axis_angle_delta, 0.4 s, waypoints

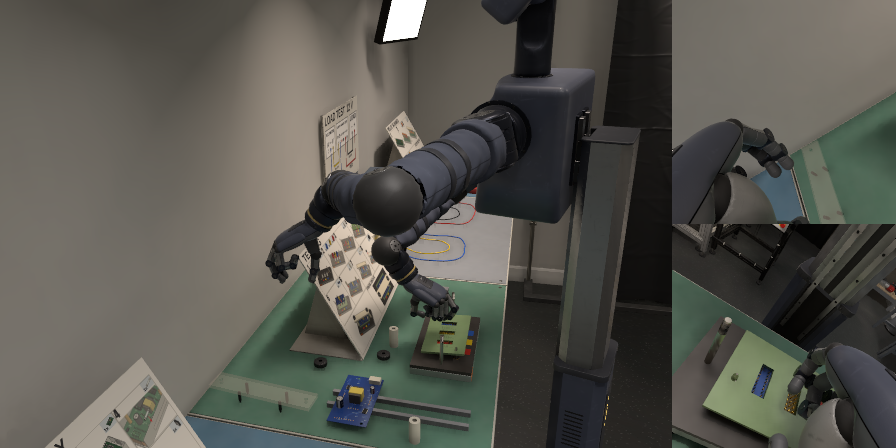R 236 38 65, -1 -8 -100, -98 -18 3, 24, tips 16 20 106, 16 74 107, 6 43 74, -10 40 66, -21 39 59. L 404 359 293, 0 0 -100, -94 -33 0, 45, tips 15 -17 124, 23 -76 125, 6 -77 125, -10 -40 66, -21 -39 60. Base. Camera -250 1221 822, 50 -78 -36, -85 -53 -5

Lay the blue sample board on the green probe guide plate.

right position: 2.8 -6.3 4.2; rotation: 0.02 0.00 -1.00 27.1; thumb: 0.0 0.0 0.0; index: 0.0 -0.1 0.0; middle: 0.0 0.0 -0.1; ring: 0.0 0.0 0.0; little: 0.0 0.0 0.0
left position: -2.4 -0.6 -3.4; rotation: 0.00 0.00 -1.00 27.2; gripper: 4.6; thumb: 0.0 0.1 0.0; index: 0.0 0.0 0.0; middle: 0.0 0.0 0.0; ring: 0.0 0.0 0.0; little: 0.0 0.0 0.0
base: 0.0 0.0 0.0
